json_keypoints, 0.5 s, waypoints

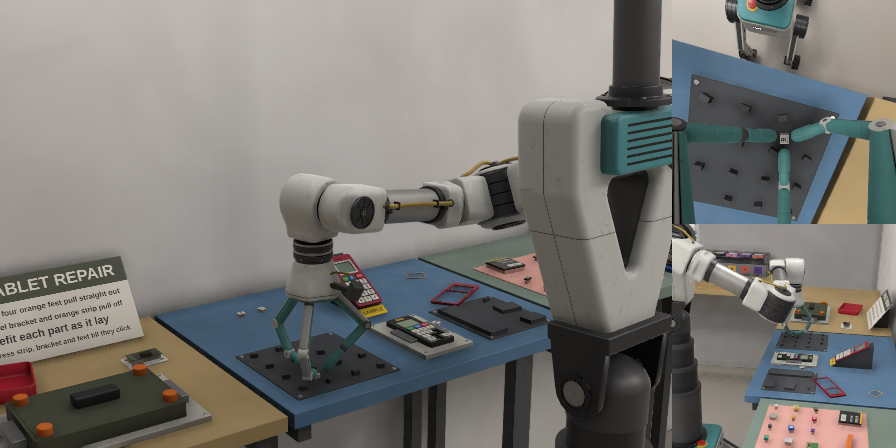R 430 141 -12, -1 0 -100, 32 95 0, 21, tips 0 -17 167, 15 9 167, -15 9 167. Base. Camera -651 942 608, 76 -59 -26, -62 -79 -1
{"arm": {"points": [430.4, 141.0, 108.4, 422.9, 121.7, -11.6, 436.3, 160.7, -11.6], "thumb": [0.0, -17.1, 167.4], "index": [14.8, 8.6, 167.5], "middle": [-14.5, 8.6, 167.3]}, "base": [0.0, 0.0, 0.000]}

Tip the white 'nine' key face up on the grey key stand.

{"arm": {"points": [430.7, 140.7, 104.4, 424.2, 123.9, -15.6, 435.8, 157.9, -15.6], "thumb": [0.0, -12.1, 167.4], "index": [10.8, 6.6, 167.5], "middle": [-10.5, 5.6, 167.3]}, "base": [0.0, 0.1, 0.000]}
